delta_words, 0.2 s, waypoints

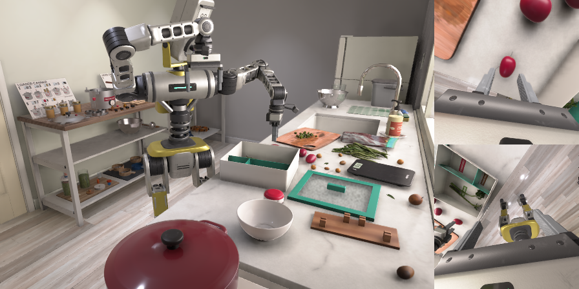R -49 161 1107, 0 100 0, -94 0 -35, 110. L 273 429 1347, 0 100 0, -30 0 -95, 49. Base. Camera 504, 0 33 95, 100 0 0

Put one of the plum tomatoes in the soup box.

R right 0 L left 2 down 39 near 1 cw 4 B500500500
